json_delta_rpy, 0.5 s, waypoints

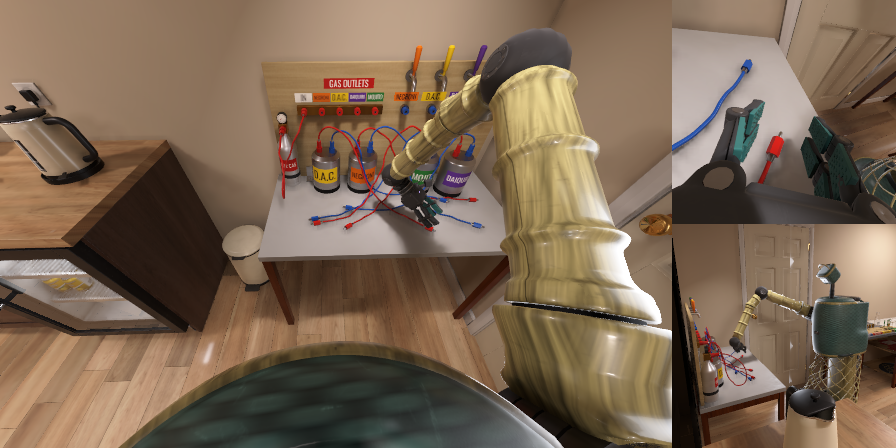R 707 -460 72, -46 -66 -59, -82 57 0, 60. Base. Camera 130 -10 686, 69 -8 -72, -12 -99 0

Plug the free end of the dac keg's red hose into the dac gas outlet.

{"arm": {"position": {"x": -1.1, "y": -1.8, "z": -32.9}, "rotation": {"roll": -0.5, "pitch": 0.1, "yaw": -2.4}, "grip": 0.25}, "base": {"forward": 0.1, "left": 0.0, "turn_left": 0.0}}
